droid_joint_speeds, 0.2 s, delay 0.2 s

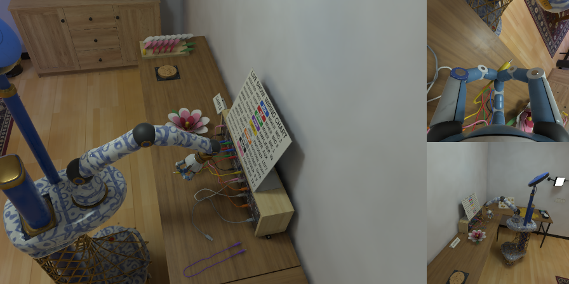R joints 23 50 9 76 3 88 -102, 480 -91 155, -48 32 -82, 15 95 28, 1, tips 0 -9 133, 6 3 129, -7 7 133. Torso joints 590. Base. Camera 66 -951 1430, 38 56 -74, 86 -51 5

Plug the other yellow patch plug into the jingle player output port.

[0.18, -0.11, -0.08, 0.01, 0.28, -0.03, 0.34, 1.00, 0.000, 0.000, 0.000, 0.000, 0.000, 0.000, 0.000, 0.000, 0.000, 0.000, 0.000, 0.000, 0.00]
